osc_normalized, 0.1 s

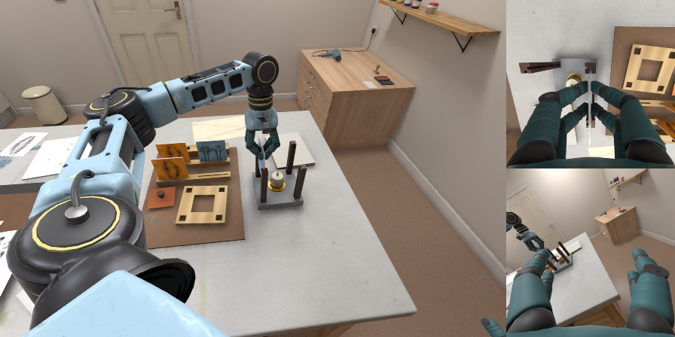R 425 -168 246, 72 68 -16, 57 -70 -43, 112, tips 19 -66 131, 19 66 131, -19 66 131, -19 -66 131. L 480 389 196, -7 -14 -99, -78 62 -3, 0, tips 19 5 130, 19 -7 130, -19 -7 131, -19 6 130. Base. Head 45 45. Camera 111 58 622, 50 50 -70, 70 -71 0

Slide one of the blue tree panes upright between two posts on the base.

[0.000, 0.000, 0.000, 0.000, 0.000, 0.000, -1.00, 0.000, 0.000, 0.000, 0.000, 0.000, 0.000, 0.000, 0.000, 0.000, 0.000, 0.000, 0.000, -0.004, -0.004, -0.071, 0.000, 0.000, 0.000, 0.99, 0.000, 0.000, 0.000, 0.000, 0.000, 0.000, 0.000, 0.000, 0.000, 0.000, 0.000, 0.000, 0.000, 0.000, 0.000, 0.000, 0.000]
